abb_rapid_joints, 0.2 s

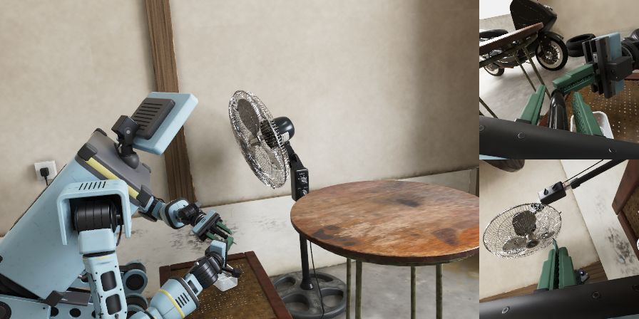R joints 45 16 -23 117 -100 29 -140, 546 -23 541, 57 82 9, -10 18 -98, 3. L joints 72 41 -53 126 -146 25 -19, 532 11 548, 50 -84 -20, -79 -36 -49, 40. Torso joints 54. Camera 333 -1392 1176, 19 95 -24, 97 -21 -8
T_ROB_R: MoveAbsJ [44.8,16.0,-23.2,117.5,-99.7,28.6,-139.6], vmax, fine, tool0;
T_ROB_R: g_MoveTo 3.3;
T_ROB_L: MoveAbsJ [71.7,40.6,-53.4,126.0,-146.5,24.6,-18.7], vmax, fine, tool0;
T_ROB_L: g_MoveTo 40.4;
Set_torso [53.9];

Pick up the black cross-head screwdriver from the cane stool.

T_ROB_R: MoveAbsJ [44.8,16.0,-23.2,117.5,-99.7,28.5,-139.6], vmax, fine, tool0;
T_ROB_R: g_MoveTo 0.0;
T_ROB_L: MoveAbsJ [71.8,40.1,-53.5,125.7,-146.7,24.8,-18.8], vmax, fine, tool0;
